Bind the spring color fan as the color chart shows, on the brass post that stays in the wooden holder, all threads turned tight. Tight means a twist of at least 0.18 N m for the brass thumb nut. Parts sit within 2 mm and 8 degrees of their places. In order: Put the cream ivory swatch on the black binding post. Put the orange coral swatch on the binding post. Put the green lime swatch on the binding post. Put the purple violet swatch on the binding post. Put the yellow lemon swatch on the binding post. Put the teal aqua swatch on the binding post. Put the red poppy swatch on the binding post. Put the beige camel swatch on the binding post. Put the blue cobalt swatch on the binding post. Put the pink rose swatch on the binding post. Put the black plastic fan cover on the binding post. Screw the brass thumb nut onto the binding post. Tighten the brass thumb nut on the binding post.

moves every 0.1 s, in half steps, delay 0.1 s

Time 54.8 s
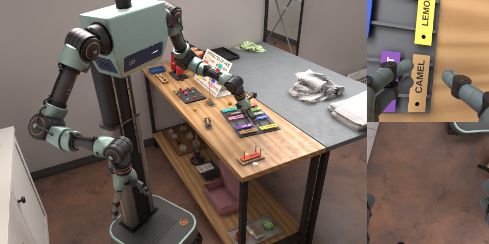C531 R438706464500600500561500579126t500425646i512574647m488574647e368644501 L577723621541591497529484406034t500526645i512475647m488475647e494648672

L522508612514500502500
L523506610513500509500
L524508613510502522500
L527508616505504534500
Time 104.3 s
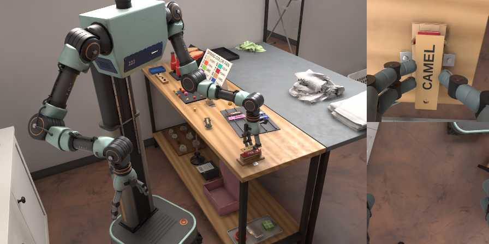C531 R438706464500600500561500579126t500425646i512574647m488574647e367644501 L565724562500600500539500408025t500521645i512479646m488479646e502656610

L499508502
L499506502
hold
L500500503
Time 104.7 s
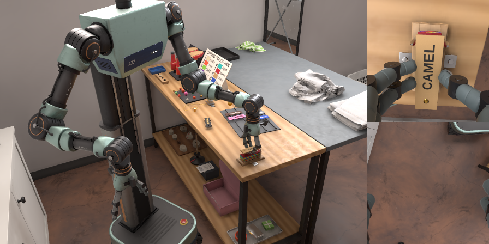C531 R438706464500600500561500579126t500425646i512574647m488574647e367644501 L565726562500600500539500408025t500521645i512479646m488479646e503656610

hold
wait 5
L500506503
L500516503t500489496i500509497m500509497
L500518503t500496499i500503499m500503499
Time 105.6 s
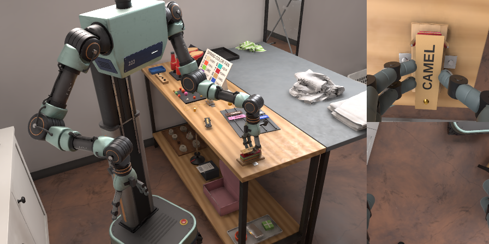C531 R438706464500600500561500579126t500425646i512574647m488574647e367644501 L565727562500600500539500408025t500521645i512479646m488479646e503656610

L500516503t500501500i500499500m500499500
Lt500502500i500498500m500498500
L499502502t500503500i500497500m500497500
Li500497500m500497500
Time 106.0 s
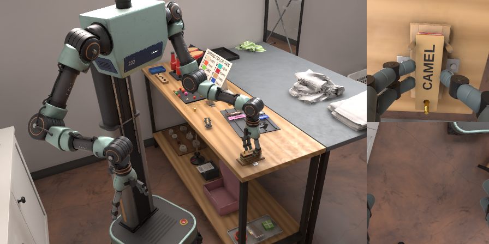C531 R438706464500600500561500579126t500425646i512574647m488574647e367644501 L565730562500600500539500408029t500523645i512478646m488478646e503656610

hold
L499494502t500502500i500498500m500498500
L500474503
L501452508498500499500t500501500i500500501
